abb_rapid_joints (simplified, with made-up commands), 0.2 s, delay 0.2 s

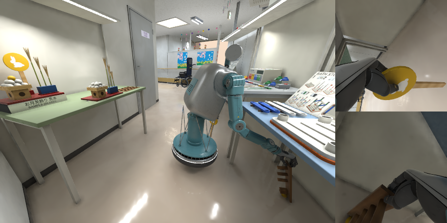R joints 29 9 3 62 -50 -18 72, 612 -391 325, 32 -14 -94, 82 -46 34, 6, tips 14 34 124, 22 54 125, 4 56 125. L joints -2 27 -24 102 -38 -73 68, 339 381 337, -22 43 -88, -87 -49 -2, 4, tips 15 -35 125, 20 -53 126, 4 -54 125. Torso joints 19. Base. Camera -285 -1075 1036, 1 93 -37, 100 -1 -1
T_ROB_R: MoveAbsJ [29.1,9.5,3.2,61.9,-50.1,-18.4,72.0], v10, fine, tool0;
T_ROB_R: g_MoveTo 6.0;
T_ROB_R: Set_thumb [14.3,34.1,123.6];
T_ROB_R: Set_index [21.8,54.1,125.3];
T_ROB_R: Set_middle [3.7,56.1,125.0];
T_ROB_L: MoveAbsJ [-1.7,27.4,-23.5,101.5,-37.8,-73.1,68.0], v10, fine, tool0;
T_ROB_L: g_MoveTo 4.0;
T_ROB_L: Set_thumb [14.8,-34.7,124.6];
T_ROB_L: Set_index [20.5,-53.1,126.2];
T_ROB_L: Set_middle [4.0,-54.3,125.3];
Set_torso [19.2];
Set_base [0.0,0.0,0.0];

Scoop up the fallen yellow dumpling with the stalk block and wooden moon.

T_ROB_R: MoveAbsJ [26.8,9.7,2.1,65.3,-47.8,-20.4,70.4], v80, fine, tool0;
T_ROB_R: g_MoveTo 0.0;
T_ROB_R: Set_thumb [19.2,61.3,112.5];
T_ROB_R: Set_index [19.4,32.2,113.5];
T_ROB_R: Set_middle [4.5,46.2,119.9];
T_ROB_L: g_MoveTo 0.0;
T_ROB_L: Set_thumb [15.2,-50.7,119.5];
T_ROB_L: Set_index [19.9,-42.3,122.1];
T_ROB_L: Set_middle [4.4,-48.6,122.6];
Set_base [-0.1,0.0,0.0];
